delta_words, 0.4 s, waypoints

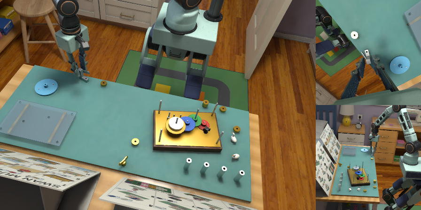R -243 706 709, 0 100 0, -54 0 -84, 27. Base. Camera 772, 7 79 61, 100 -9 0

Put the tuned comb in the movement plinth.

R down 1 tipaway 0 close 27 B500500500
